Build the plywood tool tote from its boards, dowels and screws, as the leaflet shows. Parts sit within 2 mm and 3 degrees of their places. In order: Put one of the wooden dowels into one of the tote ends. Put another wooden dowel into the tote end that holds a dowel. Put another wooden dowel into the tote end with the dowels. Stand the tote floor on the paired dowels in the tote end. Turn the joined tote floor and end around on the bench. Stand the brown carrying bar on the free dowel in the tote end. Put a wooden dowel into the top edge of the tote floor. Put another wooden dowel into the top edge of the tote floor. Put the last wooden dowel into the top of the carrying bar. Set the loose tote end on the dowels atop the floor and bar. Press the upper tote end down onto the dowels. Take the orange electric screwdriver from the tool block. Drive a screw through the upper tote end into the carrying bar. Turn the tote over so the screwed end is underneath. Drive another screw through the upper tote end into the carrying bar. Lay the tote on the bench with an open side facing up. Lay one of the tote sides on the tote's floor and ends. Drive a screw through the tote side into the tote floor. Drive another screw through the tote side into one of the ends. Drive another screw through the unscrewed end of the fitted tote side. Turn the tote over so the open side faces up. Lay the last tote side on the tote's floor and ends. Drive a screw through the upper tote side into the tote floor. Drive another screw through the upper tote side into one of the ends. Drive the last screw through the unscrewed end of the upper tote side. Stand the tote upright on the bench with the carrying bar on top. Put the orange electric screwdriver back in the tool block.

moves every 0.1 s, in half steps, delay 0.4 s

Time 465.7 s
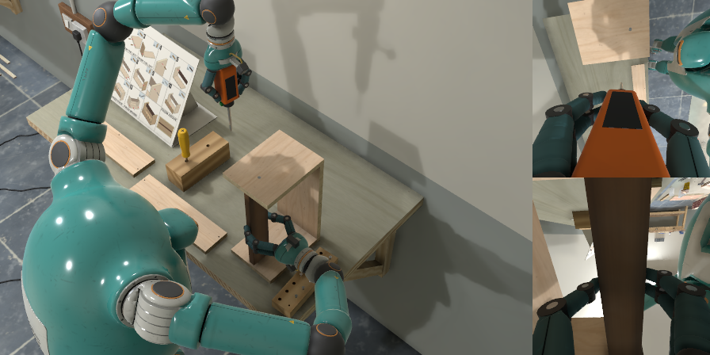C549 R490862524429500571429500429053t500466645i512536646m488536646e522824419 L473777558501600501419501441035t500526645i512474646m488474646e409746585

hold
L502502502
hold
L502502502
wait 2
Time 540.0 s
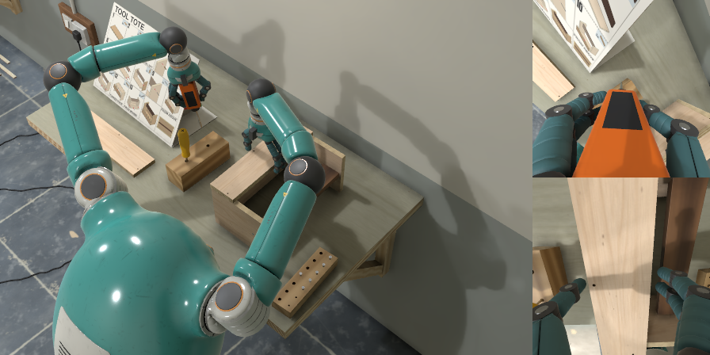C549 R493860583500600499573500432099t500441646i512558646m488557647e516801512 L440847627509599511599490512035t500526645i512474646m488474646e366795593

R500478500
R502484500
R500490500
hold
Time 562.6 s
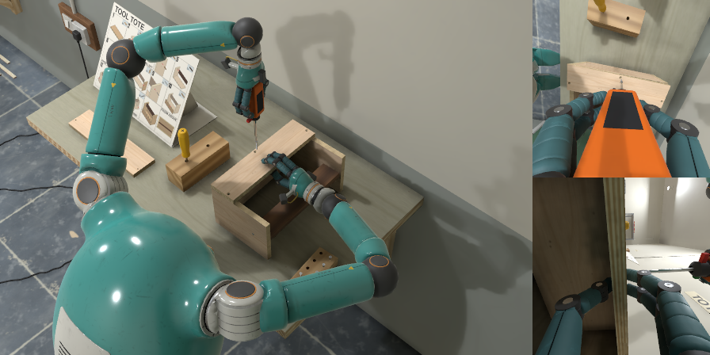C549 R497863579427499569500400499008t500485645i512511646m488510646e556839470 L486818589501600499556500583035t500527645i512475646m488474646e412772583

R498502500
hold
R500504500
hold
hold
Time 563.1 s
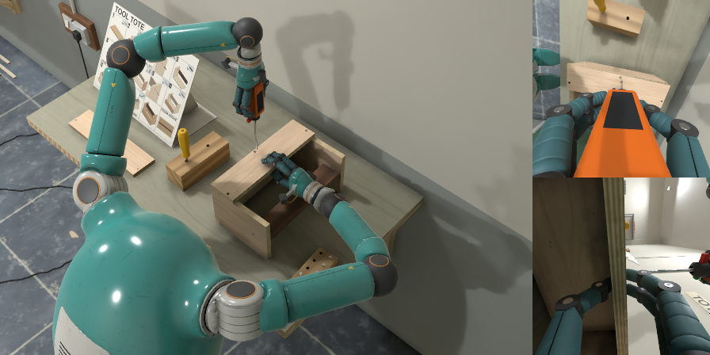C549 R497863579427499568500400499008t500485645i512511646m488510646e556839471 L486818589501600499556500583035t500527645i512475646m488474646e412772583

hold
Ri500475487m500467478
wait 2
R500500500
R500498500
R500496500
hold
R500496500500498500500
R500498500
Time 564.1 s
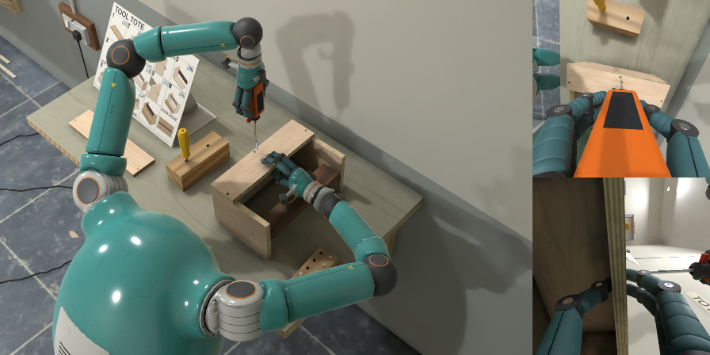C549 R496863579427499568500400499008t500485645i512511646m488510646e556839471 L486819589501600499556500583035t500527645i512475646m488474646e412772583

R500502500
R500504500
hold
hold
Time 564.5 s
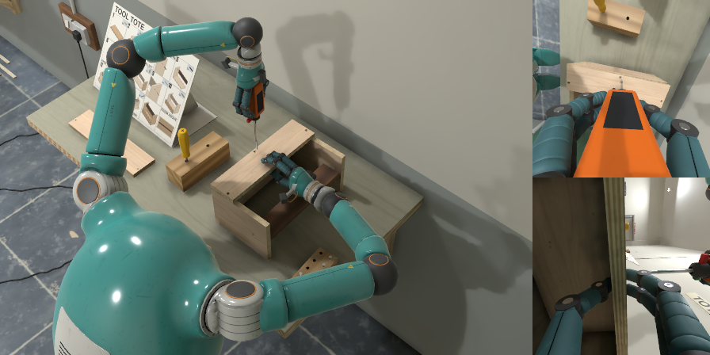C549 R497863579426500568500400499008t500485645i512510646m488510645e556838471 L486818589501600499556500583035t500527645i512475646m488474646e412772583

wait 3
R500500500
R500498500
R500496500
R500496500500498502500
hold
R500500498
R500502498
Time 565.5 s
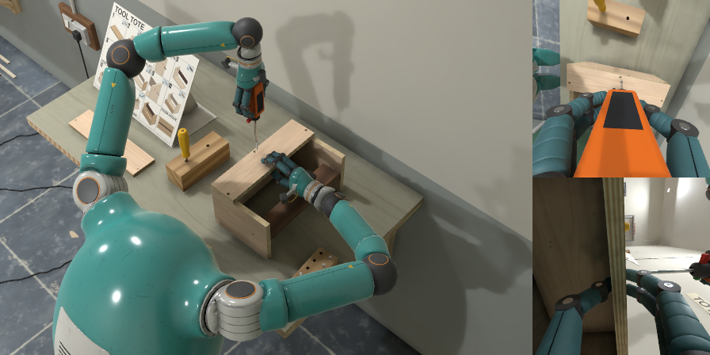C549 R497863579426500568500400499008t500485645i512510646m488510645e556839471 L486819589501600499556500583035t500527645i512475646m488474646e412772583

hold
R498502500
hold
hold
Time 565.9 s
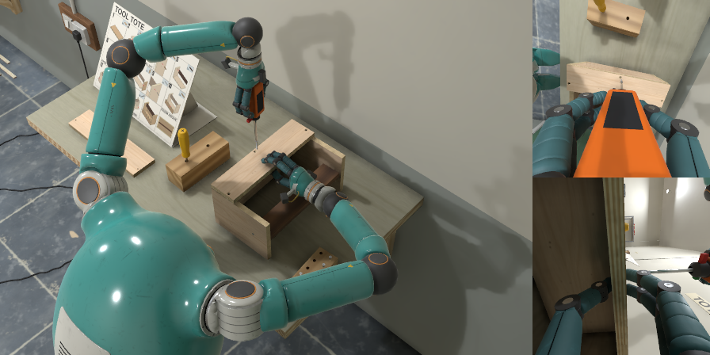C549 R497863579426499567500400499008t500485645i512510646m488510645e556839471 L486818589501600499556500583035t500527645i512475646m488474646e412772583

hold
hold
R500500500
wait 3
Rt500520491i500485493m500479489
Rt500504499i500497499m500496499
Rt500499500i500501500m500501500
Rt500498500i500502500m500502500
Rt500497499i500503499m500503499
Rt500494500i500508500m500507500
Rt500492500i500510500m500510500
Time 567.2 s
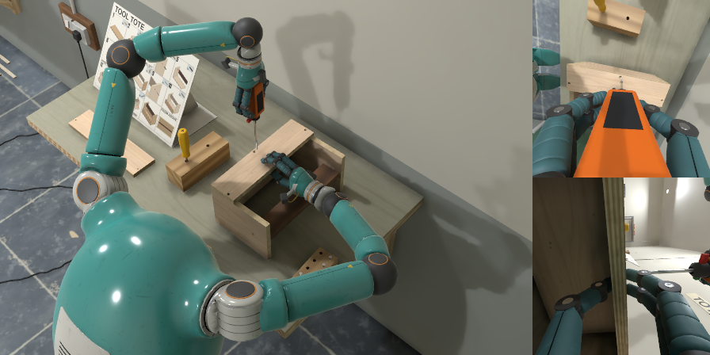C549 R496863579426499567500400499012t500483645i512512647m488512646e556839471 L486818589501600499556500583035t500527645i512475646m488474646e412772583

Rt500495500
Rt500498500
hold
Rm500501501
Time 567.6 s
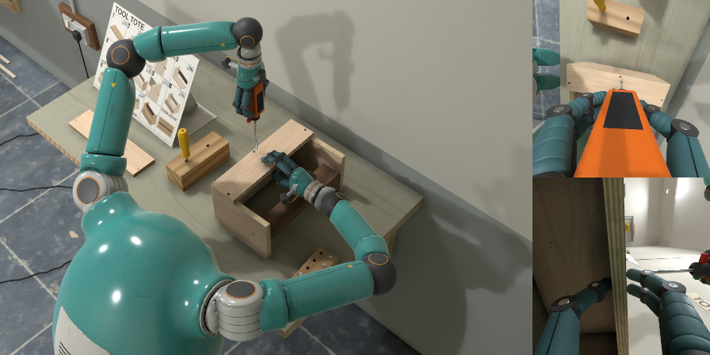C549 R497863579426499567500400499024t500477645i512519647m488518646e556839471 L486818589501600499556500583035t500527645i512475646m488474646e412772583

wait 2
L498500500
L490502498
L486504496502500500500
L492502498
L498502500
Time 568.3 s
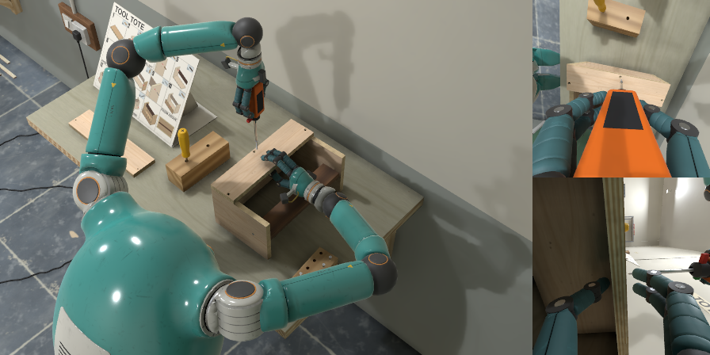C549 R497863579426499567500400499031t500475645i512523647m488524647e556839471 L486819589501600499556500583035t500527645i512475646m488474646e412772583

L500504500
L500504500
L500504500
L500504500
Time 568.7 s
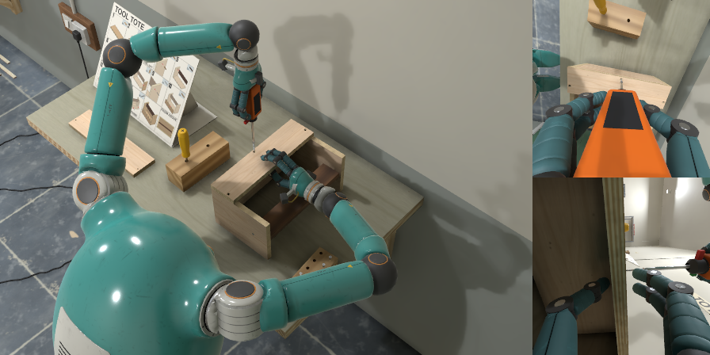C549 R496863579426499567500400499031t500475645i512523647m488523647e556839472 L484820588501600500556500583035t500527645i512475646m488474646e410772584

L500504500
L500504498
L500504498
L500504500
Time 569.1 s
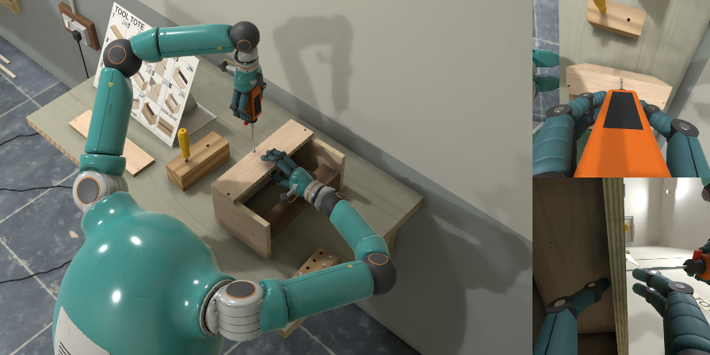C549 R496863579426499567500400499031t500475645i512523647m488523647e556839472 L484821589501600500556500583035t500527645i512475646m488474646e410772584

L500504500
L500504500
L500502500
L498502500
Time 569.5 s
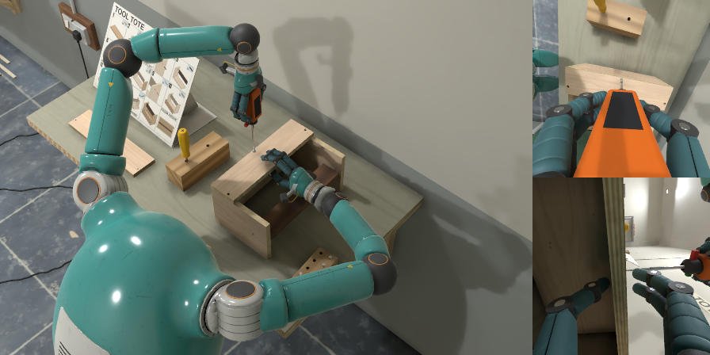C549 R496863579426499567500400499031t500475645i512523647m488523647e556839471 L484822588501600500556500583035t500527645i512475646m488474646e409773585

L498504500
L500504500
L502504500
L500504498
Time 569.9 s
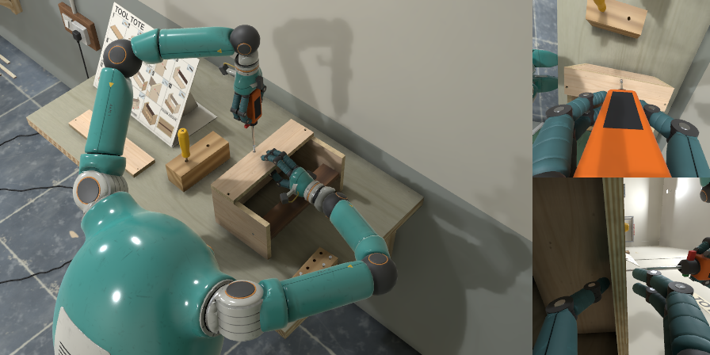C549 R497863579426499567500400499031t500475645i512523647m488523647e556839471 L484823588501600500556500583035t500527645i512475646m488474646e409773585

L500504498
hold
hold
L500504502
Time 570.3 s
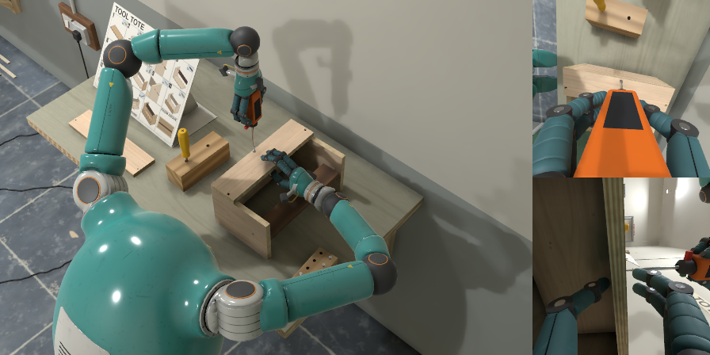C549 R497863579426499567500400499031t500475645i512523647m488523647e556839471 L484825588501600500556500583035t500527645i512475646m488474646e409774585

L500514500
L500526500
L500536502
L498542504t500463482m500528490
hold
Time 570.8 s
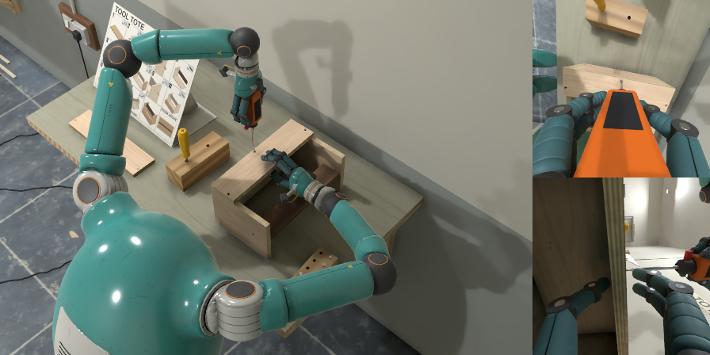C549 R496863579426499567500400499031t500475645i512523647m488523647e556839472 L484825588501600500556499583035t500527645i512474646m488474646e409774585

hold
hold
hold
L502536504
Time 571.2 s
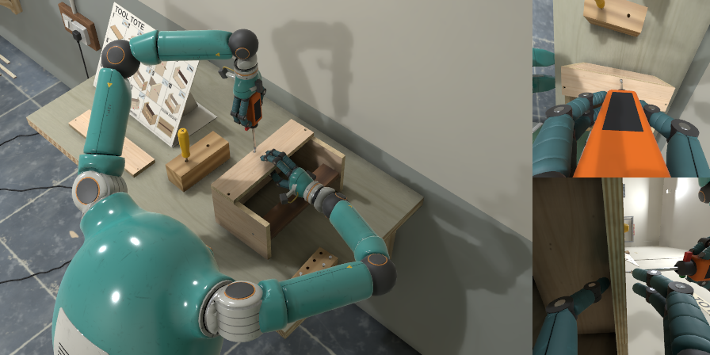C549 R496863578426499567500400499031t500475645i512523647m488523647e556839472 L484825588503600501556498583035t500526645i512474646m488474645e408774586

hold
L500536504
L500536504
L500536504
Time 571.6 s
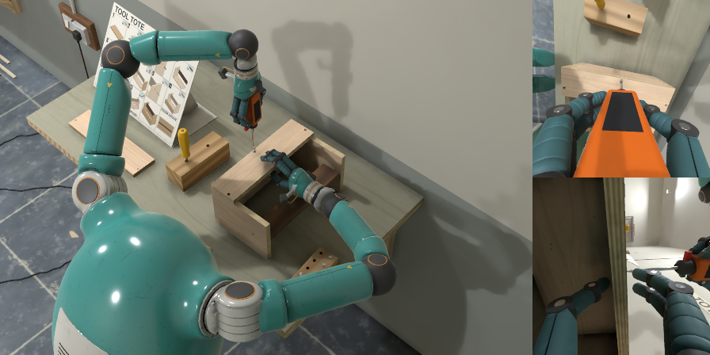C549 R496864578426499567500400499031t500475645i512523647m488523647e556839472 L484826588502600501556498583035t500526645i512474646m488474645e409774586

hold
L500536504
L500536504
L500538504
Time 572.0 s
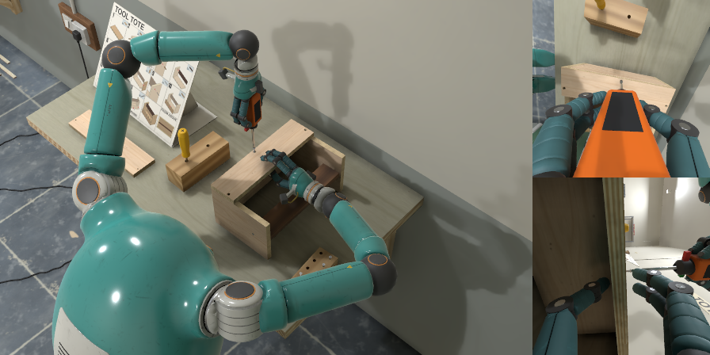C549 R496863578426499567500400499031t500475645i512523647m488523647e556839472 L484826588502600501556498583035t500526645i512474646m488474645e409774586

hold
hold
hold
L502538504
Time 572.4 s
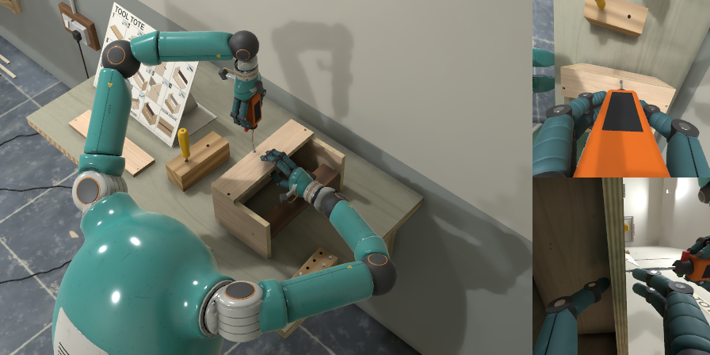C549 R496863578426499567500400499031t500475645i512523647m488523647e556839472 L484826588502600501555498583035t500526645i512474646m488474645e409774586

hold
hold
L500538506
hold
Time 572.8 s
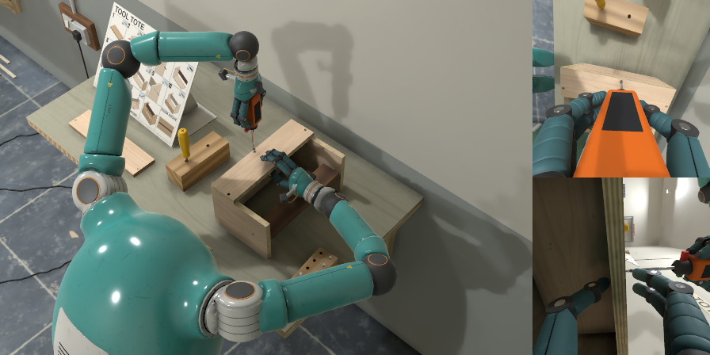C549 R496863578426499567500400499031t500475645i512523647m488523647e556839472 L484827588502600501555498583035t500526645i512474646m488474645e409774586

L500538504
hold
L502538504
hold
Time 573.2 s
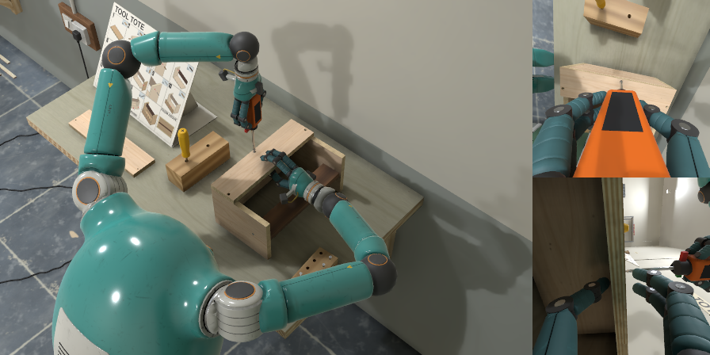C549 R496863578426499567500400499031t500475645i512523647m488523647e556839472 L484827588502600501555498583035t500526645i512474646m488474645e409774586

L500538504
hold
L500538504
hold
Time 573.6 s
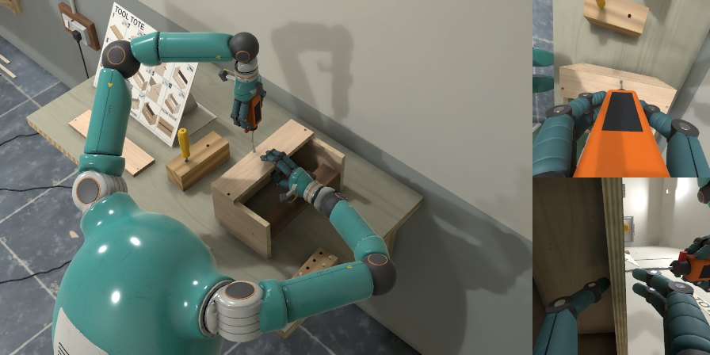C549 R496863578426499567500400499031t500475645i512523647m488523647e556839472 L484828588502600501555498583035t500526645i512474646m488474645e409775586

L500538504
hold
L500538506
hold
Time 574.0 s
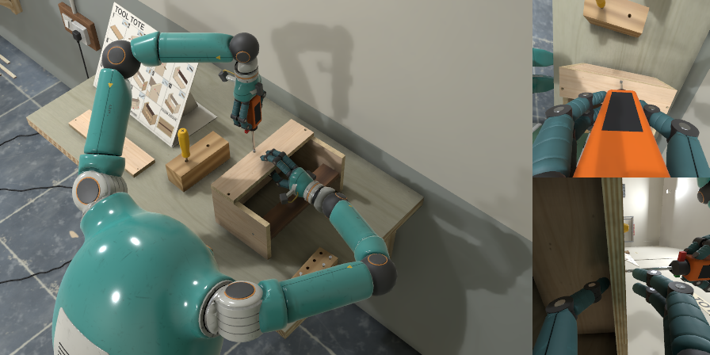C549 R496863578426499567500400499031t500475645i512523647m488523647e556839472 L484828588502600501555498583035t500526645i512474646m488474645e409775586

hold
L502536504
hold
L500536504
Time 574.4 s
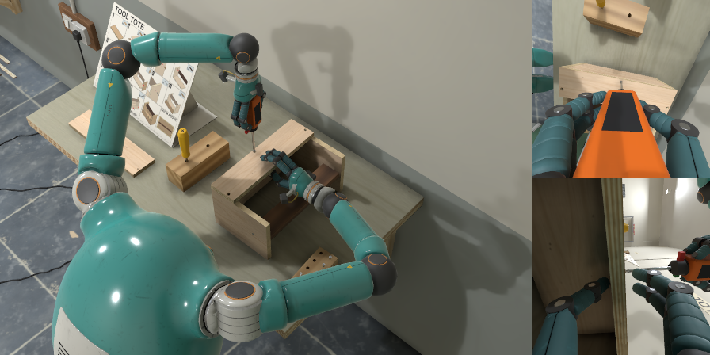C549 R496863578426499567500400499031t500475645i512523647m488523647e556839472 L484828588502600501555498583035t500526645i512474646m488474645e409775586

L500536504
hold
hold
L500536504
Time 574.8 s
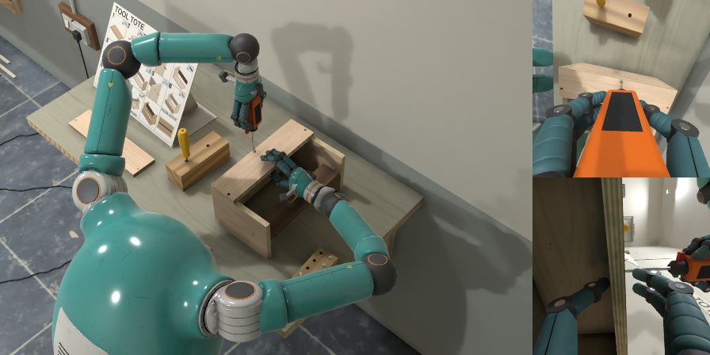C549 R496863578426499567500400499031t500475645i512523647m488523647e556839472 L484829588501600501555498584035t500526645i512474646m488474645e409775586

L500536504
hold
L500536504
hold
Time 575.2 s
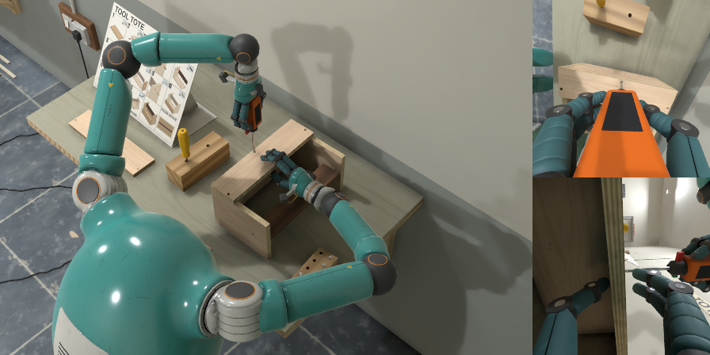C549 R496863578426499567500400499031t500475645i512523647m488523647e556839471 L484829588502600501555498584035t500526645i512474646m488474645e409775587

L500536504
hold
L500536504
hold
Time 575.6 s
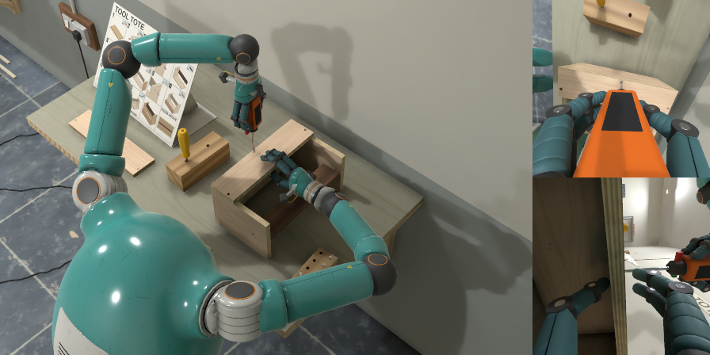C549 R496863578426499567500400499031t500475645i512523647m488523647e556839471 L484829588502600501555498584035t500526645i512474646m488474645e409775587

L502536504
hold
L500538504
hold
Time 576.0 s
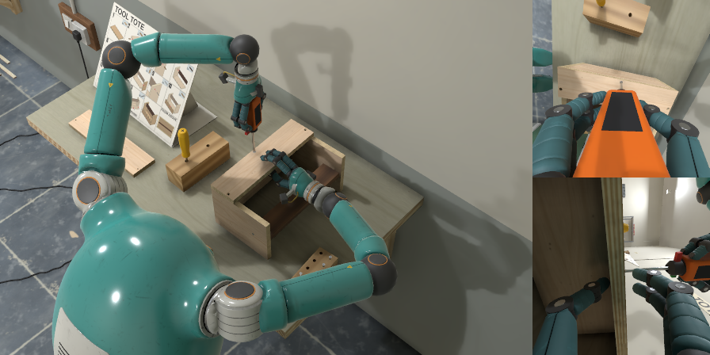C549 R496863578426499567500400499031t500475645i512523647m488523647e556839471 L484830588502600501554498584035t500526645i512474646m488474645e408775587

hold
R508504500t500495501i500505500m500505500 L500530504
R514504496 L502522504
R522504488t500496500 L502506504
R530504477 L502484502
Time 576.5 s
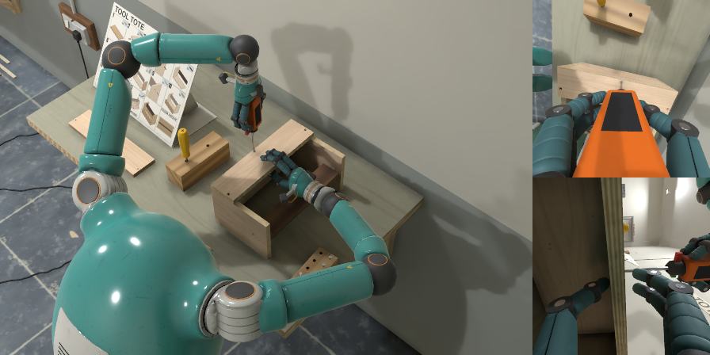C549 R496863578426499567500400499031t500475645i512523647m488523647e556839472 L484830588502600501554498584035t500526644i512474646m488474645e409775587

R539504467 L504458496
R545502459 L508434486500502500500
R549502445 L517426470500498500500
R555504433 L529424453500494500500
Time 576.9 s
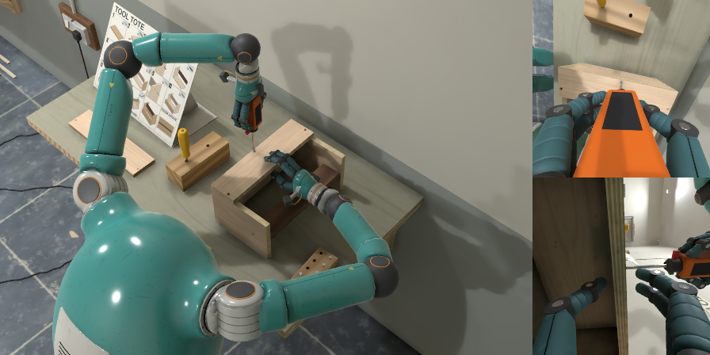C549 R500864575426499567500400499040t500471646i512528647m488528647e558838468 L484829589500600500555500584035t500526645i512474646m488474646e409775586

R560504417 L541436435498492502500
R564504405 L550456421498492502500e555472451
R566502399 L552494415500490500500e551480457
R564502397 L550528415500490500500e545492467
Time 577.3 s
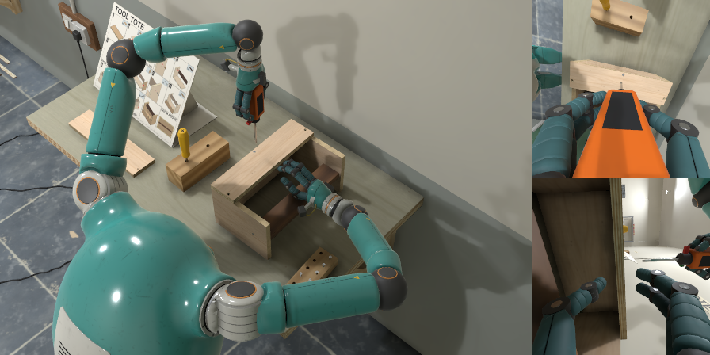C549 R511864564426499567500400499041t500471645i512528647m488528647e561836456 L488813583500600500554500584035t500526645i512474646m488474646e414770581

R564504395 L546564425498490500500e544506481
R564502399 L543582433498492500500
R558502411e491474444 L533586445498494500500
R550502423 L525580455498494500500
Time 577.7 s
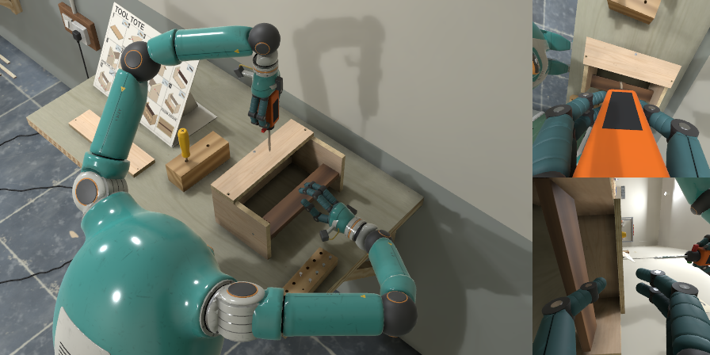C549 R524864542426499567500400499041t500470645i512528647m488528647e562830437 L498811565500600499548501588035t500526645i512474646m488474646e425766572

R533500447 L517556472
R519502468 L512534484500498500500
R510502486 L504514494
L500506498
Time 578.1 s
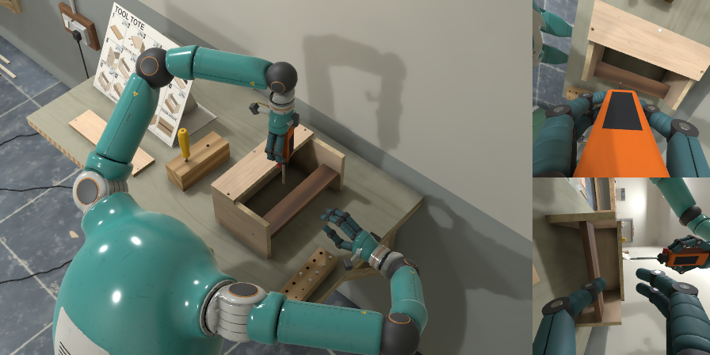C549 R537864522426499567501400499041t500470645i512528647m488528647e560825423 L506828552499600498543502590035t500526645i512474646m488474646e433769570

L500500500
hold
hold
hold
